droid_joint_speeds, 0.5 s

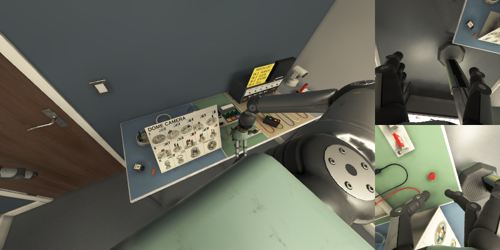R joints 104 89 -141 107 -55 -11 -50, 315 -518 57, -1 -1 -100, -90 43 0, 29, tips 0 -24 145, 23 103 129, 0 22 147, -23 101 131. L joints 162 53 -133 128 -84 41 -118, 381 300 467, 0 0 -100, 0 -100 0, 126, tips 0 76 145, 23 -74 147, 0 -74 147, -23 -74 147. Torso joints 859. Base. Camera 118 -40 758, 53 -32 -78, -52 -86 0

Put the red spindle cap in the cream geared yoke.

[-0.68, -0.10, 0.44, -0.24, 0.27, 0.09, 0.42, 0.77, 0.000, 0.000, 0.000, 0.000, 0.000, 0.000, 0.000, 0.000, 0.000, 0.000, 0.000, 0.000, 0.00, 0.00, 0.01, 0.00, -0.01, 0.01, -0.01, 0.00, 0.000, 0.000, 0.000, 0.000, 0.000, 0.000, 0.000, 0.000, 0.000, 0.000, 0.000, 0.000, -0.003, 0.000, 0.000, 0.000]
